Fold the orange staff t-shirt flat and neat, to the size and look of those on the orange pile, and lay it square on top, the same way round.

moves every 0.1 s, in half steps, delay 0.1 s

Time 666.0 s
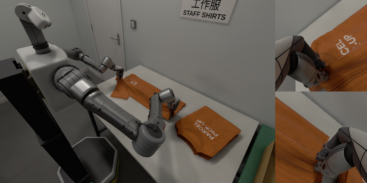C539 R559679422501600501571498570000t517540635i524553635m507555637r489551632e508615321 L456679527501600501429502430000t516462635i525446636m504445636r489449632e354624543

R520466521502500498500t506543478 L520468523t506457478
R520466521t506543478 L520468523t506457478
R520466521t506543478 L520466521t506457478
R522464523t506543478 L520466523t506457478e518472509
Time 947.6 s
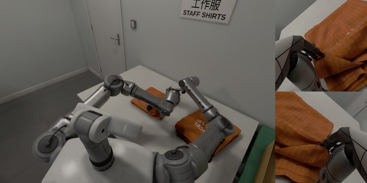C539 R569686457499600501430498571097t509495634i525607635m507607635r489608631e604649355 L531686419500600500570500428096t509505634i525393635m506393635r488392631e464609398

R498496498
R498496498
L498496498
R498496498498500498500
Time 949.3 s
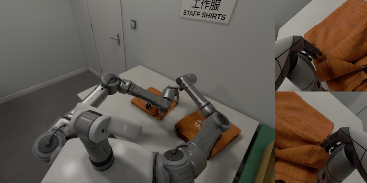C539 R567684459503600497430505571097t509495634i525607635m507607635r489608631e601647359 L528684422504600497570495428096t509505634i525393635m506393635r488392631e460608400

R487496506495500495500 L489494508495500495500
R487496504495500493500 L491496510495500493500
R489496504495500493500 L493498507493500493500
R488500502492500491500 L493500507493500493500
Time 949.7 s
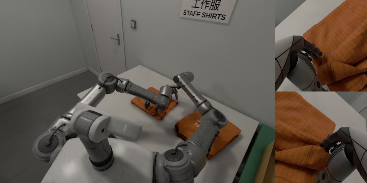C539 R565684460507599493430510571097t509495634i525607635m507607635r489608631e598645363 L527684424508599493569489429096t509505634i525393635m506393635r488392631e455608402

R488500500492500491500 L495502507492500491500
R488502500492500491500 L497504507490500491500
R489504498490500491500 L497504507490500491500
R491502497490500491500 L499502506492500491500
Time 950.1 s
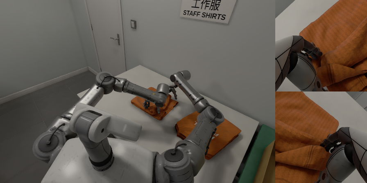C539 R563684461513598487431518570097t509495634i525607635m507607635r489608631e595643367 L527684425513598486568481430096t509505634i525393635m506393635r488392631e452609404

R493500497492500491500 L498500502492500491500
R499498494495500493500 L501498496493500493500
R506498489495500493500 L506498489493500493500
R513498482495500495500 L513498484495500495500
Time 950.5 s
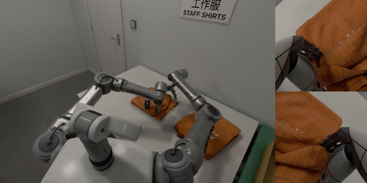C539 R563685460518597482432526569097t509495634i524607635m507607635r489608631e592642369 L527685425518596481567474431096t509505634i525393635m506393635r488392631e449611405

R515496479495500495500i501500500 L515496479495500495500
R517496479495500495500 L517496479
R515496479 L515496479497500496500
R515496481498500498500 L515498479497500496500
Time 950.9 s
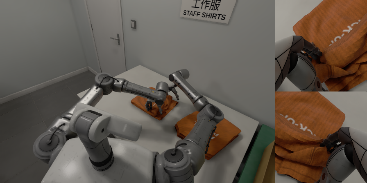C539 R567685456522595479433530568097t509495634i525607635m507607635r489608631e594641368 L531684421521595478566470432096t509505634i525393635m506393635r488392631e450612405

R515496481498500498500i499500500 L513496482
R515496481 L513496482
R513496482498500498500 L513496482
R513496482 L515498481498500498500
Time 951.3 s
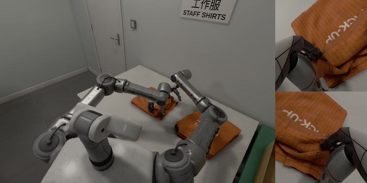C539 R570684453522595478433532568097t509495634i525607635m507607635r489608631e597641365 L535684418522595477566468432096t509505634i525393635m506393635r488392631e452612404

R513496482e511492492 L515496483
R515496481500500498500 L513496484
R513496482 L513496482500500498500
R513496484 L511498482
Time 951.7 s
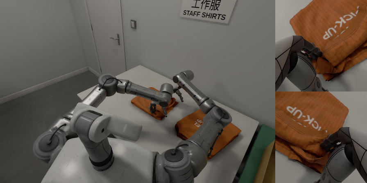C539 R574684449523594477434533567097t509495634i524607635m507607635r489608631e600639362 L538684414523594476566467432096t509505634i525393635m506393635r488392631e455612403

R511496484498500498500 L511498484e513496492
R510496486 L510496486
R510498486 L510496486
R508498486 L508498486498500498500
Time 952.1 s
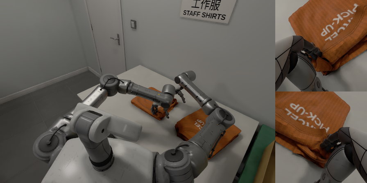C539 R576684446524594476434534567097t509495634i524607635m507607635r489608631e602639360 L541684412524594476566466433096t509505634i525393635m506393635r488392631e458611401

R508498486 L508498488
R505496491 L505498491
hold
hold
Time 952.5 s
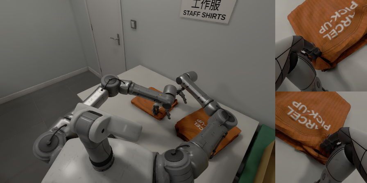C539 R578684444524594476434534567097t509495634i524607635m507607635r489608631e604639357 L543684410524594475565465433096t509505634i525393635m506393635r488392631e459612400

R498498498
hold
hold
R499498496 L501496496
R503496491498500498500 L503496493
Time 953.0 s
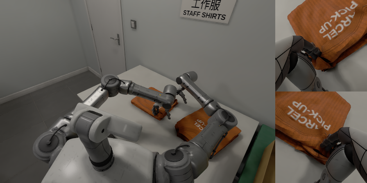C539 R578684445524594476434534567097t509495634i524607635m507607635r489608631e604639357 L543684410524594475565465433096t509505634i525393635m506393635r488392631e459612400

R504496489 L507496491500500498500
R506496489 L507498491
R506498489498502498500 L509498490
R506496487 L509498490498500498500
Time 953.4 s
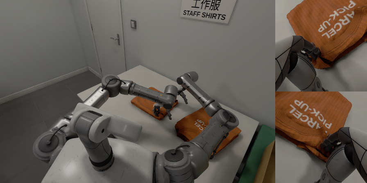C539 R580683443525594475434535567097t509495634i524607635m507607635r489608631e605639356 L544683408525593475565465433096t509505634i525393635m506393635r488392631e460612400

R508496486498500498500 L510498488
R509496484498500498500 L510498488
R509498484497500496500 L512496486500500498500
R509498484 L512496486497500496500
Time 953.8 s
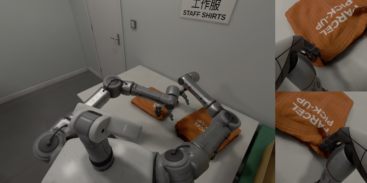C539 R582683440526593473435537566097t509495634i524607635m507607635r489608631e606638355 L547683406525593474565463433096t509505634i525393635m506393635r488392631e462612399

R509498484498500498500 L510498486
R509496484498500498500 L510498486
R512498486497500496500 L511498484498500498500
R512498486 L511498484497500496500
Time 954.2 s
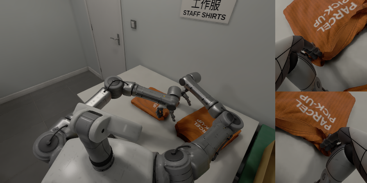C539 R584683437527592472436539566097t509495634i524607635m507608635r489608631e608638353 L550683404527592472564462434096t509505634i525393635m506393635r488392631e464613398

R512498486497500496500 L510500486
R510498486 L510500486499500496500
R508498486498500498500 L510498486497500496500
R508498486498500498500 L508498486
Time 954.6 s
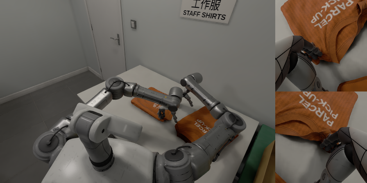C539 R587683435529591470436541565097t509495634i524607635m507607635r489608631e609637351 L552683401529591471563459434096t509505634i525393635m506393635r488392631e466613397

R508498486 L508500488498500498500
R508498488498500498500 L506500489
R506498489 L506500489
R505500491498500498500 L504498489500500498500
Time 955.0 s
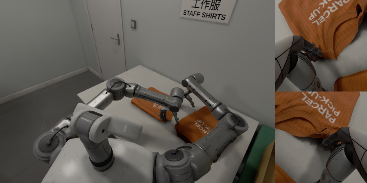C539 R589683432530590469437543565097t509495634i524607635m507607635r489608631e611637349 L555683399529591470563458435096t509505634i525393635m506393635r488392631e467614396

R505500491 L505498491
R505498493500500498500 L503498493498500498500
R501498494 L501500494
hold
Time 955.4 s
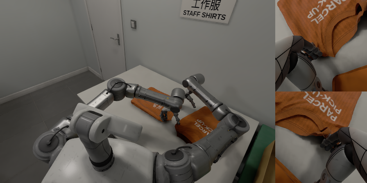C539 R591684431531590469437544564097t509495634i524607635m507607635r489608631e611637348 L556683397530590469563456435096t509505634i525393635m506393635r488392631e468615396

hold
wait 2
R498488498 L498488498502500500500t500498500i500503500m500503500r500503500
R498480498502500502500 L498480498504500501500t501494500i500507500m500507500r500506500
R496472501505500503500 L496474501505500503500t501491500i500509500m500510500r500509500
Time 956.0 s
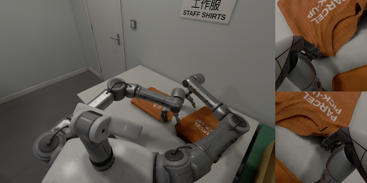C539 R591683431531590469437544564097t509495634i524607635m507607635r489608631e611637348 L556683397530590469563457435093t510504634i525395635m506394635r488394631e468615396

R494472501505500503500 L494472501505500505500t502490500i500510500m500511500r500510500
R492470503505500503500 L492470501505500507500t501496500i500505500m500505500r500505500
R491470506505500505500 L490470504507500507500t501496500i500504500m500504500r500504500
R489468508505500505500 L489470506507500507500t500495500i500503500
